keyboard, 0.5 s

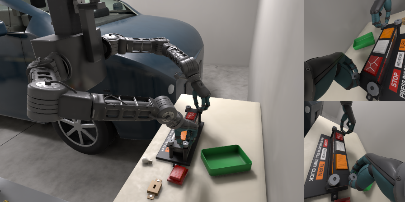R 101 555 709, 2 100 -1, 83 -1 55, 18, tips 16 30 124, 24 63 125, 6 63 125, -10 42 56. L 213 554 989, 0 100 0, -57 0 82, 18, tips 14 -30 124, 24 -64 125, 6 -63 124, -10 -42 56. Base. Camera 1517, -3 45 89, 100 6 0

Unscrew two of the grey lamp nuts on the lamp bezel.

R> f1 k1 q41 j1 x15 L> d1 q48 x15
